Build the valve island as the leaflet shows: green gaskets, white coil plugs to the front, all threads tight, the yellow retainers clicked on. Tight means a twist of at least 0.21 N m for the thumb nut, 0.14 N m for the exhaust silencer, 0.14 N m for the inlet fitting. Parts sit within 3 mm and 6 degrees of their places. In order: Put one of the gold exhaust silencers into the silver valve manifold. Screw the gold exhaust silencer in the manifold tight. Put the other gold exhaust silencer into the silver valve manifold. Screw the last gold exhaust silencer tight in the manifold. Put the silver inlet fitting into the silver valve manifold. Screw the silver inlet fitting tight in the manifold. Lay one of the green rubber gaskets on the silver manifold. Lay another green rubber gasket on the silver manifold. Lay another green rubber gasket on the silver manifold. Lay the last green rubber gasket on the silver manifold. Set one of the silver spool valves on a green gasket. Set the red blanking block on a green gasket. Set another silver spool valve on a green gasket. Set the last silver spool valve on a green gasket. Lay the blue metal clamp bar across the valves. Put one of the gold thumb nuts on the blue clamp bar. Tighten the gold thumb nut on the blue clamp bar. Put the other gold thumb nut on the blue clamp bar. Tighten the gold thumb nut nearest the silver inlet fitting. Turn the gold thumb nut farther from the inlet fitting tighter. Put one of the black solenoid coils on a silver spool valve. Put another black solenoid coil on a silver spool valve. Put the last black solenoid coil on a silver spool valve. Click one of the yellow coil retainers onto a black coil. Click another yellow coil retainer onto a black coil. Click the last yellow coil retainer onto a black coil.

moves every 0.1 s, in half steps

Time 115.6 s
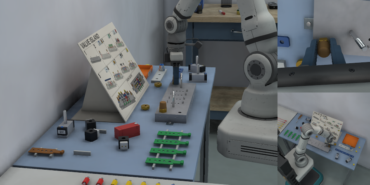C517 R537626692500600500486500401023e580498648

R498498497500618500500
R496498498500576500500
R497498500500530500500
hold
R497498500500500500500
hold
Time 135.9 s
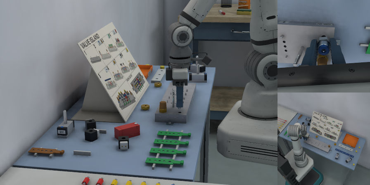C517 R533621612500600500493500400023e594492621

R500514500
R500510500
R500508500
R500508500
R500508500
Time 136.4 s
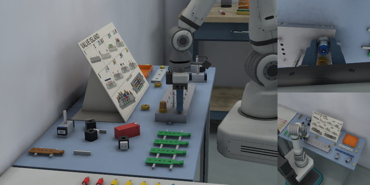C517 R533624612500600500493500400023e591493620

R500508500
R500510500
hold
hold
R498504501500546500500
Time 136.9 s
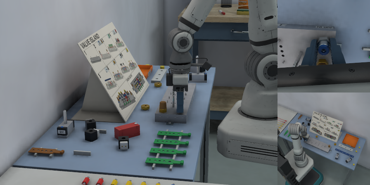C517 R534625612500600500493500400023e590493620

R498504501500594500500
R498504501501618502500
R498504501501620502500
R498502501501622502500
R498502501501622502500
